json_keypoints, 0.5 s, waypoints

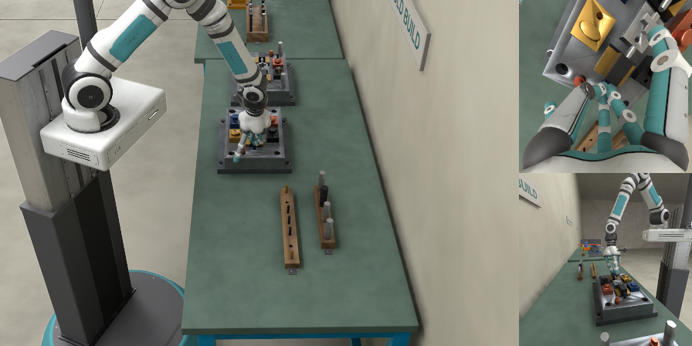R 371 396 962, -11 23 -97, 99 13 -8, 0, tips 0 -5 147, 89 -29 145, 5 4 150, -7 5 147, -96 -32 142. Base. Camera 1020 -1078 2164, -30 71 -64, 92 40 1
{"arm": {"points": [383.9, 368.1, 1077.7, 361.0, 395.0, 962.6, 380.8, 397.5, 961.0], "thumb": [0.0, -5.2, 146.8], "index": [89.3, -29.4, 144.6], "middle": [4.8, 3.7, 150.0], "ring": [-6.7, 4.6, 146.9], "little": [-96.5, -31.6, 142.3]}, "base": [0.0, 0.0, 0.000]}

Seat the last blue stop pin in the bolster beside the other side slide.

{"arm": {"points": [382.3, 367.8, 1059.5, 359.3, 394.6, 944.4, 379.1, 397.2, 942.8], "thumb": [0.0, 2.0, 143.7], "index": [100.1, -32.9, 139.2], "middle": [-2.2, -3.5, 145.3], "ring": [-0.6, 1.4, 143.7], "little": [-106.3, -34.4, 135.4]}, "base": [0.1, 0.1, 0.000]}
